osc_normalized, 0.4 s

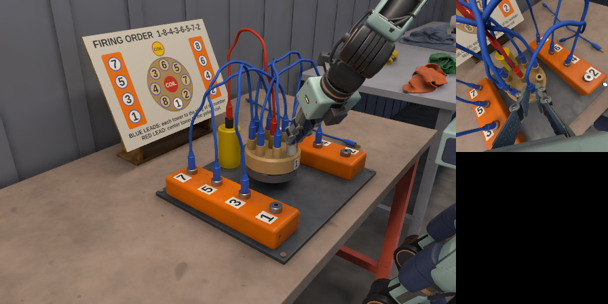R 362 310 959, 56 -26 -78, -45 -89 -3, 16. Base. Camera -32 1007 1311, 58 -68 -45, -76 -65 0

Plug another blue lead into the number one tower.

[-0.004, -0.005, -0.051, 0.016, 0.015, 0.003, 1.00, 0.000, 0.000, 0.000]
